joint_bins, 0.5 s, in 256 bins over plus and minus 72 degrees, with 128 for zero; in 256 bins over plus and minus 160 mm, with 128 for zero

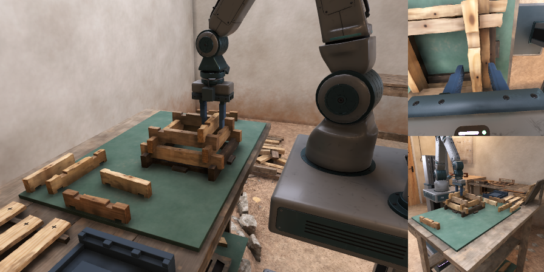R joints 14 12 10 134 -3 35 84, 400 -30 131, -1 1 -100, -100 -7 1, 44. Torso joints 529. Base. Camera 88 676 423, 40 -83 -40, -90 -43 -2

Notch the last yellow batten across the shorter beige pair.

128 122 129 124 130 138 127 101 128 128 128 128
